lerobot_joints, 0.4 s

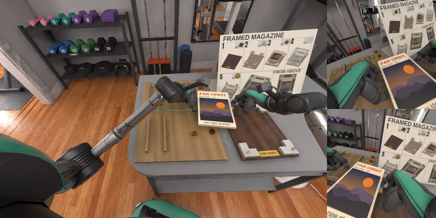R joints 32 31 -24 102 47 -66 29, 556 -108 875, -5 45 -89, 99 15 2, 23, tips 12 21 124, 15 73 125, 6 43 72, -10 41 64, -21 39 58. L joints 28 20 -31 111 17 -74 59, 534 41 874, 8 -45 -89, -98 -18 0, 28, tips 15 -17 124, 15 -76 125, 6 -43 75, -10 -40 66, -21 -39 60. Torso joints 247. Base. Head 19 42. Camera 131 28 1296, 61 25 -75, 33 -94 -4
{"right_j1.pos": 32.4, "right_j2.pos": 30.5, "right_j3.pos": -24.2, "right_j4.pos": 102.1, "right_j5.pos": 47.1, "right_j6.pos": -66.4, "right_j7.pos": 29.1, "right_grip.pos": 23, "right_thumb_x.pos": 12.1, "right_thumb_y.pos": 20.6, "right_thumb_z.pos": 123.9, "right_index_x.pos": 15.0, "right_index_y.pos": 72.9, "right_index_z.pos": 125.2, "right_middle_x.pos": 6.4, "right_middle_y.pos": 43.3, "right_middle_z.pos": 72.3, "right_ring_x.pos": -9.8, "right_ring_y.pos": 40.7, "right_ring_z.pos": 64.3, "right_little_x.pos": -21.0, "right_little_y.pos": 39.4, "right_little_z.pos": 58.2, "left_j1.pos": 28.5, "left_j2.pos": 20.4, "left_j3.pos": -31.2, "left_j4.pos": 111.4, "left_j5.pos": 17.3, "left_j6.pos": -74.3, "left_j7.pos": 58.8, "left_grip.pos": 29, "left_thumb_x.pos": 15.1, "left_thumb_y.pos": -17.0, "left_thumb_z.pos": 123.7, "left_index_x.pos": 15.1, "left_index_y.pos": -76.1, "left_index_z.pos": 124.8, "left_middle_x.pos": 6.4, "left_middle_y.pos": -43.1, "left_middle_z.pos": 74.7, "left_ring_x.pos": -10.1, "left_ring_y.pos": -40.2, "left_ring_z.pos": 66.2, "left_little_x.pos": -21.3, "left_little_y.pos": -39.1, "left_little_z.pos": 59.7, "t1.pos": 246.6, "forward.pos": 0.0, "left.pos": 0.0, "turn_left.pos": 0.0, "pan.pos": 19.5, "tilt.pos": 42.3}

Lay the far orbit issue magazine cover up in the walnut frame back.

{"right_j1.pos": 32.6, "right_j2.pos": 36.9, "right_j3.pos": -18.4, "right_j4.pos": 95.4, "right_j5.pos": 63.1, "right_j6.pos": -66.8, "right_j7.pos": 12.1, "right_grip.pos": 26, "right_thumb_x.pos": 15.0, "right_thumb_y.pos": 19.5, "right_thumb_z.pos": 124.0, "right_index_x.pos": 15.5, "right_index_y.pos": 74.9, "right_index_z.pos": 125.6, "right_middle_x.pos": 6.4, "right_middle_y.pos": 43.5, "right_middle_z.pos": 72.2, "right_ring_x.pos": -9.9, "right_ring_y.pos": 40.7, "right_ring_z.pos": 64.3, "right_little_x.pos": -20.7, "right_little_y.pos": 39.4, "right_little_z.pos": 58.4, "left_j1.pos": 33.1, "left_j2.pos": 11.7, "left_j3.pos": -42.8, "left_j4.pos": 107.5, "left_j5.pos": 4.1, "left_j6.pos": -79.0, "left_j7.pos": 73.0, "left_grip.pos": 10, "left_thumb_x.pos": 16.1, "left_thumb_y.pos": -31.4, "left_thumb_z.pos": 122.2, "left_index_x.pos": 16.5, "left_index_y.pos": -63.1, "left_index_z.pos": 123.3, "left_middle_x.pos": 6.4, "left_middle_y.pos": -43.1, "left_middle_z.pos": 71.7, "left_ring_x.pos": -10.1, "left_ring_y.pos": -40.2, "left_ring_z.pos": 63.2, "left_little_x.pos": -20.8, "left_little_y.pos": -39.1, "left_little_z.pos": 57.2, "t1.pos": 246.8, "forward.pos": 0.1, "left.pos": 0.1, "turn_left.pos": 0.0, "pan.pos": 19.5, "tilt.pos": 42.2}
